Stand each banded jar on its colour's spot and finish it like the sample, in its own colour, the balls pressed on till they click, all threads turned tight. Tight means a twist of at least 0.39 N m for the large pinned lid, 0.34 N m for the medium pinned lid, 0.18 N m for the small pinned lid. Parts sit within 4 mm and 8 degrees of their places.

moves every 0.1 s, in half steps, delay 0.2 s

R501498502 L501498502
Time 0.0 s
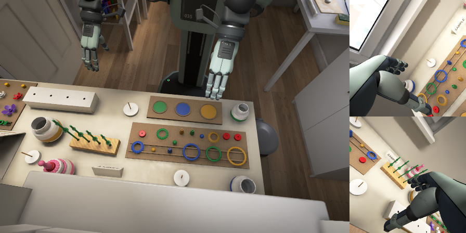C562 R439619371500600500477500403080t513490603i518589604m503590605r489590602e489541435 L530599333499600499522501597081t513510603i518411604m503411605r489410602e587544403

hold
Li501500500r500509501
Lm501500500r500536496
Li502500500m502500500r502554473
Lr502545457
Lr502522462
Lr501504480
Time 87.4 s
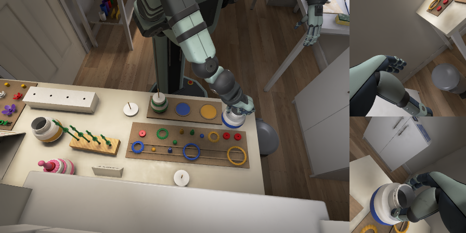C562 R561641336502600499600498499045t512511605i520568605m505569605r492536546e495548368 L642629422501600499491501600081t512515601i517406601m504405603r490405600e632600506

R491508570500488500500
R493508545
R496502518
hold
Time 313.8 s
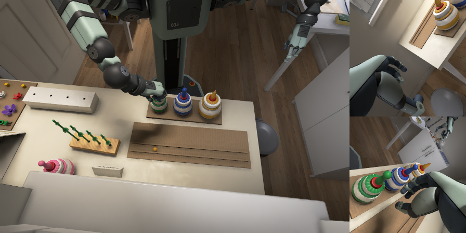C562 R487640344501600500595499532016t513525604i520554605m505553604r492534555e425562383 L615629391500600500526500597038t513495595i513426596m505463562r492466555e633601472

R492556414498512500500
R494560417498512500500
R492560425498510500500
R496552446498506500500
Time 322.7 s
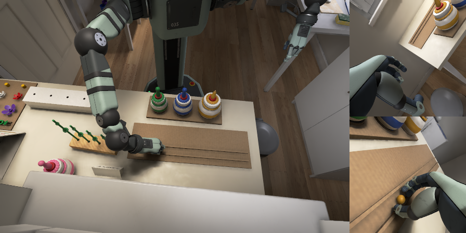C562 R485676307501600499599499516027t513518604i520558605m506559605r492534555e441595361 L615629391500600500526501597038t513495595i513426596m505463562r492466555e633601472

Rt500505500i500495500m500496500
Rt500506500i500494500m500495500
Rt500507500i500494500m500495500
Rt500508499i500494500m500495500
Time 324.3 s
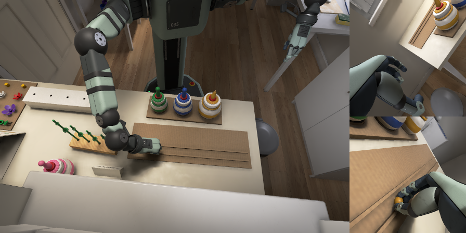C562 R484676306501600499599500515008t513522605i521543606m505543604r492534553e441595361 L615628391500600500526500597038t513495595i513426596m505463562r492466555e633601472

hold
Rt502511497i498495498m499496498
hold
R498498502
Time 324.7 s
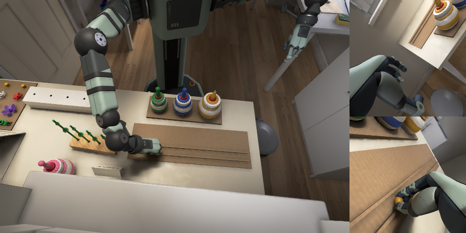C562 R484675306500600499599500515007t512524605i521543606m506544605r492535551e441595361 L615629391500600500526500597038t513495595i513426596m505463562r492466555e633601472

hold
hold
hold
Rt502507498i498495498m500497498
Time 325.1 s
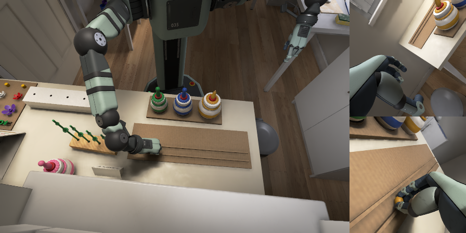C562 R484675306500600499599500516007t512524605i521544606m505544605r492535551e441595361 L615629391500600500526500597038t513495595i513426596m505463562r492466555e633601472

R500500502t501502500i499498500m500499500
Rt500499500i500501500m500501500
hold
Ri500501500m500502500
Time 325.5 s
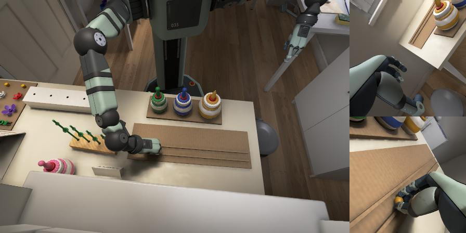C562 R484675306500600499599500515007t512524605i521544606m505544605r492535551e441595361 L615629391500600500526500597038t513495595i513426596m505463562r492466555e633602472

Rt500499500i500501500m500502500
Rt500497500i500503500m500504500
Rt500494499i500510499m500509500r500500501
Rt501493499i500516499m500512500r500499503
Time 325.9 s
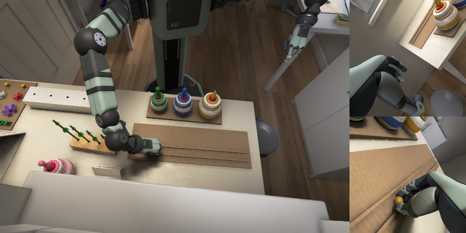C562 R484675306500600499599500515011t512522605i521546606m505546605r492535551e441595361 L615629391500600500526500597038t513495595i513426596m505463562r492466555e633602472

Ri499512499m500510500r500499504
Rt500499500i499506500m500506501
Rt500502500r500500502
Rt500503500
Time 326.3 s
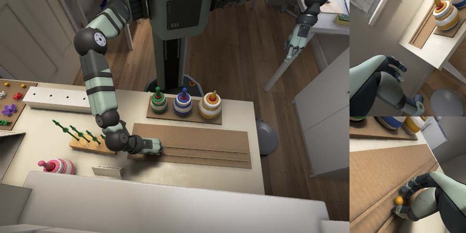C562 R484675306500600499599500515029t513516604i521559605m505557605r492534553e441595361 L615629391500600500526500597038t513495595i513426596m505463562r492466555e633602472

hold
hold
R499480504500500498500t500501500
R499462506
R499456506
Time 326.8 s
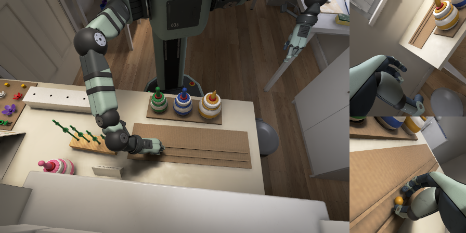C562 R484675306500600499599500515029t513518604i520560605m505559606r492534555e441595361 L615629391500600500526500597038t513495595i513426596m505463562r492466555e633602472

R499460504
R500476502
R500492502
hold
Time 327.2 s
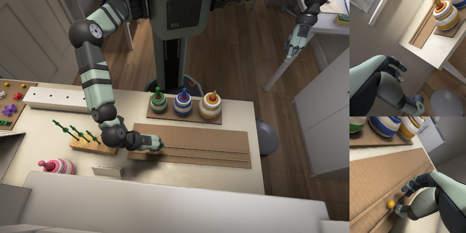C562 R485667307501600499599499515028t513519604i520560605m505559606r492534555e440589363 L615629391500600500526500597038t513495595i513426596m505463562r492466555e633602472

hold
R492516500500498500500
R488534499
R490542500
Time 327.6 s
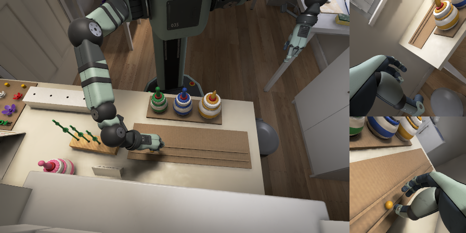C562 R485666307501600499599499515028t513519604i520560605m505559606r492534555e440588363 L615629391500600500526500597038t513495595i513426596m505463562r492466555e633602472

R496538501
R500530502
R500520502
R499510504
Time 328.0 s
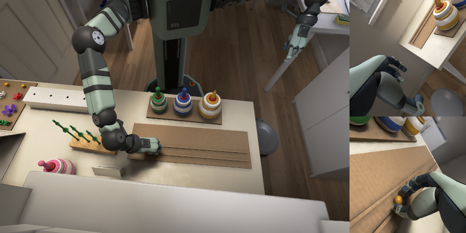C562 R483674306501600500599499516028t513519604i520560605m505559606r492534555e440594362 L615629391500600500526500597038t513495595i513426596m505463562r492466555e633602472

R497512503t499503501i500496500m500496500
Rt500504501i500494500m500494500
Rt500504500
Rt500506500i500494500m500494500
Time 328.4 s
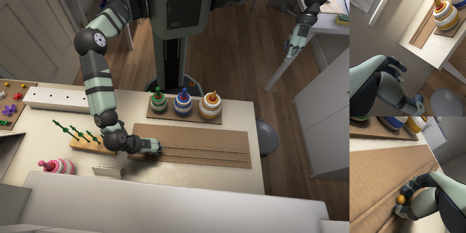C562 R483676306501600499599499516028t513519604i520559606m505559606r492534555e441595361 L615628391500600499526501597038t513495595i513426596m505463562r492466555e633601472

Rt500506500i500494500m500494500
Ri500494500m500494500
Rt500507499i500494499m500494499
Rt500509499i500494500m500493499
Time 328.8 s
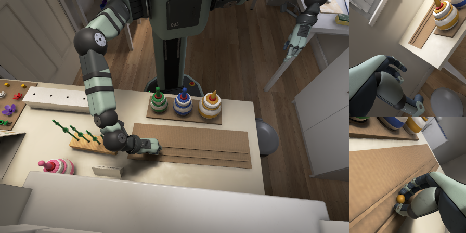C562 R483676306501600499599500516020t513520605i520553606m505552606r492534555e441595361 L615629391500600500526500597038t513495595i513426596m505463562r492466555e633601472

Ri500494500m500493499
Rt500510499i500495500
Rt500511499i500499500
Rt500508498i499498499
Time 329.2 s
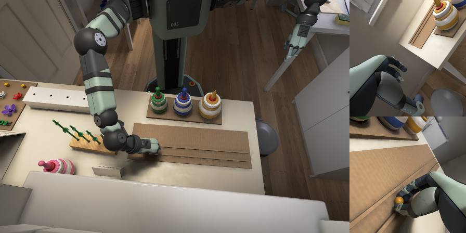C562 R483676306500600499599500516012t513521606i520545606m505547606r492534555e441595361 L615629391500600499526501597038t513495595i513426596m505463562r492466555e633601472

Rt501512497i499496498m500495497
Rt501514496i499495498r500500498
hold
R500512502r500500497
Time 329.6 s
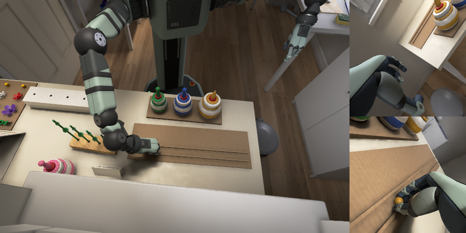C562 R483676306500600499599500516011t512521606i520544606m505545606r492534555e441595361 L615629391500600500526501597038t513495595i513426596m505463562r492466555e633601472

hold
hold
R498500500500500500500r500501498
hold
hold
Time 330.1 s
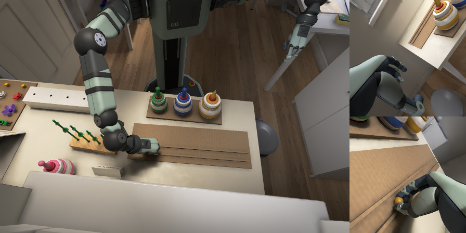C562 R483676306501600499599500516008t512522605i520543605m506544606r492534552e441595361 L615628391500600500526500597038t513495595i513426596m505463562r492466555e633601472

Rt502513497i498494498m499494497r500500499
hold
Rt501510498i498495499m499495498r500500499
Rt500503499i500499499m500499499r500501500
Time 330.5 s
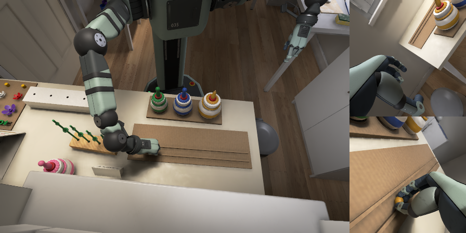C562 R483676306500600499599500516008t512523605i521544606m506545606r492535550e441595361 L615629391500600500526500597038t513495595i513426596m505463562r492466555e633601472

Rt500499500i500500499m501500500r500500501
Ri500501500m500501500r500500501
Rt500499500i500501500m500502500
Ri500502500m500502500
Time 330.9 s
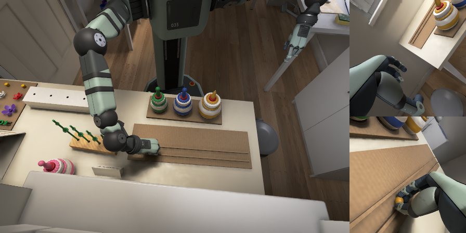C562 R483676306500600499599500516009t512522605i521544606m506545606r492535550e441595361 L615629391500600500526500597038t513495595i513426596m505463562r492466555e633601472

Rt501496500i500504500m500504500
Rt501493500i500511500m500509500r500499502
Rt501490499i500514499m500512499r500499503
Rt501490499i499511500m500510500r500499504
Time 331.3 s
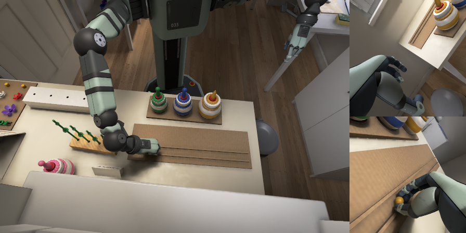C562 R483676306500600499599500516012t512521605i521546606m506547606r492535550e441595361 L615629391500600500526500597038t513495595i513426596m505463562r492466555e633602472

hold
Rr500500502
Rt500501500
Rt500503501
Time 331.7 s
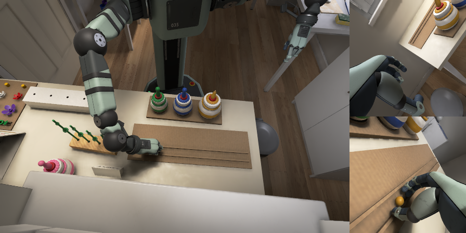C562 R483676306500600499599500516035t513512604i520559605m506559606r492534554e441595361 L615629391500600500526500597038t513495595i513426596m505463562r492466555e633602472

Rt500504501
hold
Rt500504500
R500496502
R501480504500500498500
R501462504
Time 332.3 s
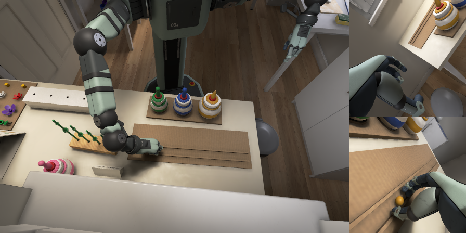C562 R483676306500600499599500516033t513514605i520560606m506560606r492534555e441595361 L615629391500600500526500597038t513495595i513426596m505463562r492466555e633602472

R500454502500500498500
R500458502t500501500
R500476502t500502500
R498492502t500503500
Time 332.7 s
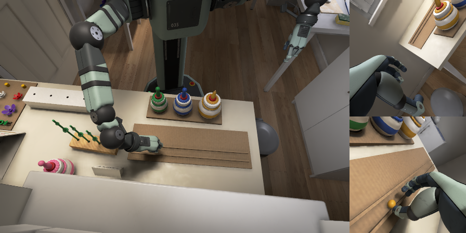C562 R483668306502600499599499516031t513516605i520560606m506560606r492534555e440591363 L615629391500600500526500597038t513495595i513426596m505463562r492466555e633602472

hold
hold
R494516501
R487536501
R489542502
